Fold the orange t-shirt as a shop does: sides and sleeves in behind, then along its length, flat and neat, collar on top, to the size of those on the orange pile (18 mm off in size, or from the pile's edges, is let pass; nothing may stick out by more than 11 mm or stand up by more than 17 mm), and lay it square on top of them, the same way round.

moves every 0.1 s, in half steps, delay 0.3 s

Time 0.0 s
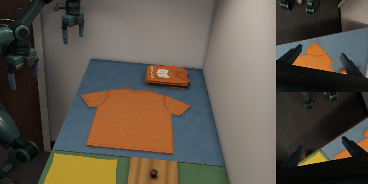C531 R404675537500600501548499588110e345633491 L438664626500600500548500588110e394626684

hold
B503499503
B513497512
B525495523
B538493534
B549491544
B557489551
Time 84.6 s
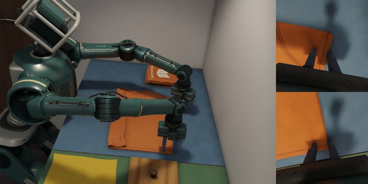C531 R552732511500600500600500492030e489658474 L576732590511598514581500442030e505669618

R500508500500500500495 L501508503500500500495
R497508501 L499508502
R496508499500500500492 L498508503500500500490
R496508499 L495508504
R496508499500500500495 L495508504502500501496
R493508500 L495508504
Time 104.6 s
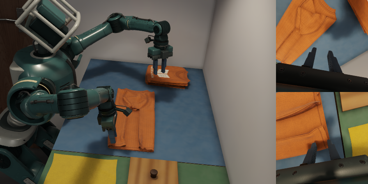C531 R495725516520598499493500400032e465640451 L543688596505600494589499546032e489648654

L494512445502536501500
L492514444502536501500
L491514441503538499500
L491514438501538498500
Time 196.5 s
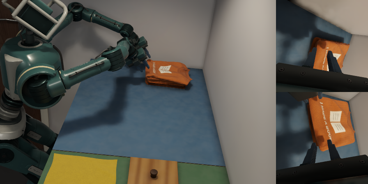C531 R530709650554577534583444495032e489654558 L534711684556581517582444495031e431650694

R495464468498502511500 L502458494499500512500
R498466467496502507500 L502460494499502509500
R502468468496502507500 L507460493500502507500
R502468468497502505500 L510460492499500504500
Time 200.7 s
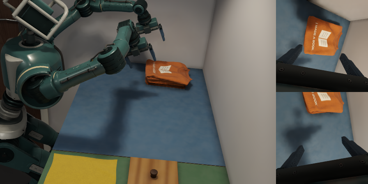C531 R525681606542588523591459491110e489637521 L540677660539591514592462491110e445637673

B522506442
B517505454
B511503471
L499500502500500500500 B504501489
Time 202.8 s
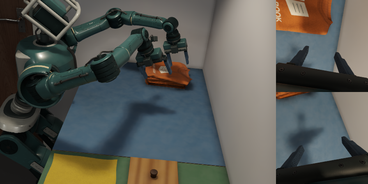C531 R540681580546588512586459469110e484637505 L572691628531595503593470478070e487646659

L509570501496492509500
L507566500496494507497
L505558503497496505500
L504554505498496503500
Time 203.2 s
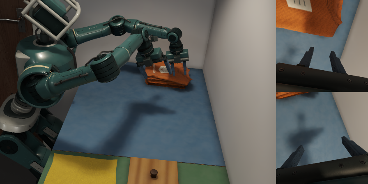C531 R540681580546588512586459469110e484637505 L574706628523597501596477486047e491654654

L504546505499496504500
L503538502
L502526501499500502500
L501516503499500502497
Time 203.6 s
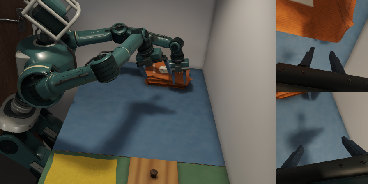C531 R540681580546588512586459469110e484637505 L575720628519598499598481491044e494664652

L501506503500498500497
hold
L500500500500500500500
hold
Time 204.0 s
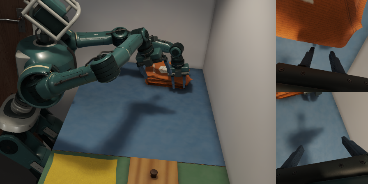C531 R540681580546588512586459469110e484637505 L576725629517598499598483492041e494666651

hold
hold
hold
hold
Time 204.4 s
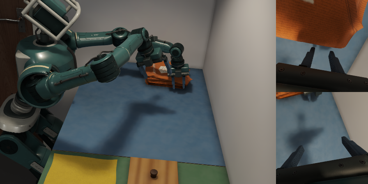C531 R540681580546588512586459469110e484637505 L576725629517599499598483492041e494667651

L501498503
L501498506
L503500509
L502500511
L502500511
L501500513
L501502513
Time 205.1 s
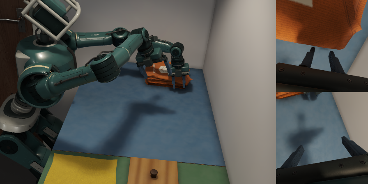C531 R540681580546588512586459469110e484637505 L576725630517599499598483492041e494667651

L502500511
L502500511
L502500511
L502500511498500499500
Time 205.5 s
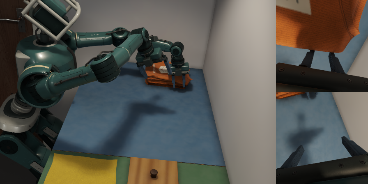C531 R540681580546588512586459469110e484637505 L576725633517599499598483492041e494667652

L502500511
L503500509
L502500508
hold
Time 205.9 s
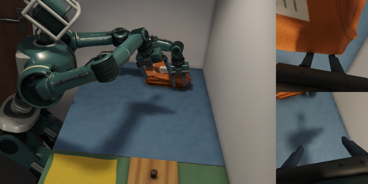C531 R540681580546588512586459469110e484637505 L577725635518598498598482492041e494667652

hold
L502500501
hold
hold
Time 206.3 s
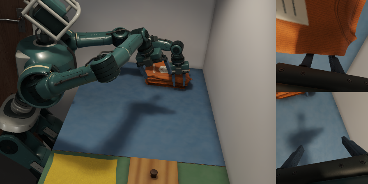C531 R540681580546588512586459469110e484637505 L577725636518598498598482492041e494668653

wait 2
L498500499
L499498494
L498498492e502490494
L497498486
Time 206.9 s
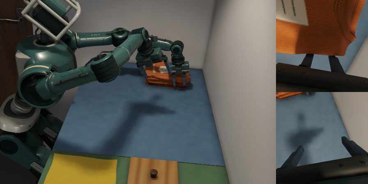C531 R540681580546588512586459469110e484637505 L577725636518598498598482492041e494668653

L495498482
L495498479
L496496481502500501500
L497496483
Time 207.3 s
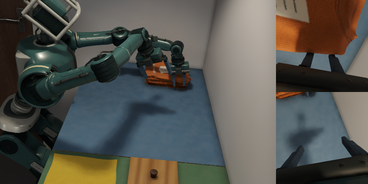C531 R540681580546588512586459469110e484637505 L577725635518598498598482492041e494666652

L498498489
L499500494
L499500497
hold
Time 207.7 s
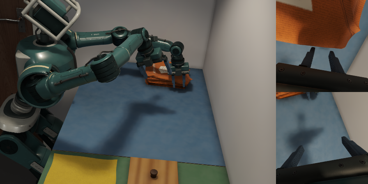C531 R540681580546588512586459469110e484637505 L576724630517599499598483492041e494666651

L500500500
hold
L500500500500500500503
L500494500
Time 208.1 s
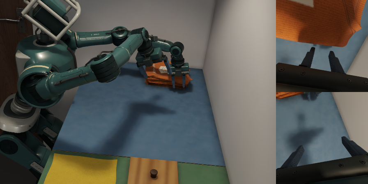C531 R540681580546588512586459469110e484637505 L576724630517598499598483492041e494665651

L500486500500500500506
L500474500501500498500
L497466501504500498510
L496454502504498498500
L495444504504498498514
